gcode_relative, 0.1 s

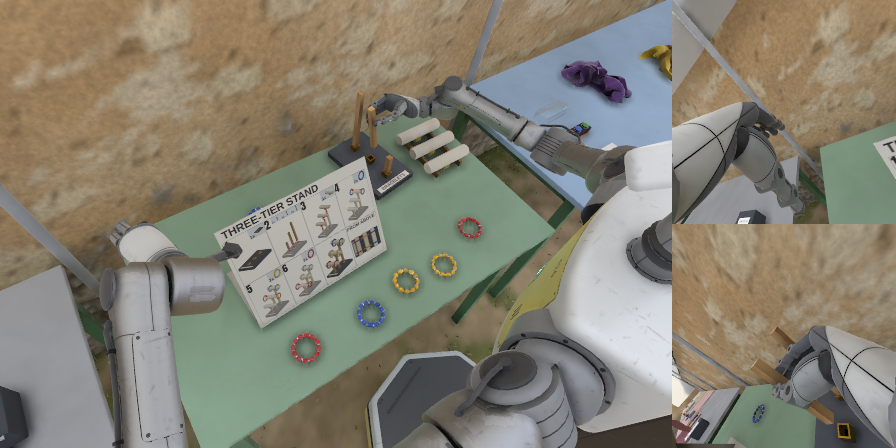R 710 -347 202, 14 98 -17, 99 -15 -2, 11, tips 16 35 134, 25 62 135, 7 62 136, -11 61 131. L 681 380 377, 37 0 -93, -93 0 -37, 104, tips 9 10 133, 25 -112 135, 6 -113 135, -11 -113 131. Base. Camera 217 466 1038, 33 -45 -83, -77 -64 4

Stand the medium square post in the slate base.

T1 G91 G1 X1.1 Y0.1 Z-10.5 A0.4 B-0.2 C0.2 S0.0
T2 G91 G1 X0.1 Y0.4 Z-0.2
